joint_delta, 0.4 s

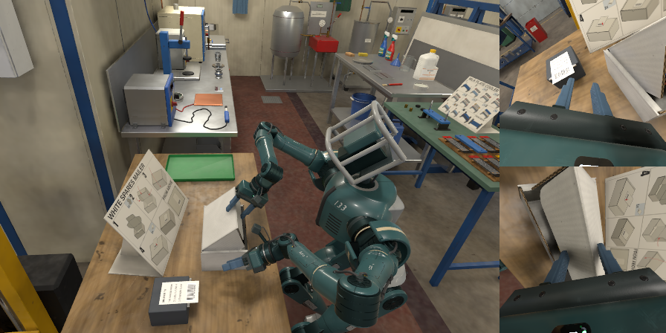R joints 112 24 -90 114 -102 90 0, 459 -41 971, 56 -1 -83, 83 -1 56, 54. L joints 125 47 -129 135 30 -64 66, 495 158 923, 87 -10 -47, -38 -74 -55, 32. Torso joints 250. Base. Camera 533 803 1721, -11 -83 -55, -99 11 5

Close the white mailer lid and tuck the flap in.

R484496431624325505641499 L331712526385159816106500 T501 B500500500
